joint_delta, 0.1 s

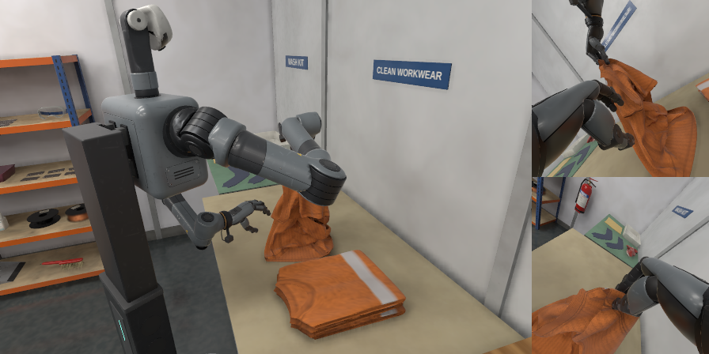R joints 35 58 -40 123 64 -58 6, 538 -88 358, 6 7 -100, 57 81 9, 2, tips 15 33 125, 24 51 125, 6 52 126, -13 49 122. L joints 16 23 -94 94 -68 -86 109, 359 -60 182, 70 -4 -71, -71 7 -70, 58, tips 17 -10 124, 27 -86 125, 6 -84 125, -16 -86 121. Torso joints 857. Base. Camera -320 -872 791, 61 69 -38, 73 -68 -6

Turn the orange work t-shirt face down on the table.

R500500500501499500501498t504523492i499488495m500492496r500498499 L491454502434454450527502t500502500i500501500m500499500r500500500 B500500500
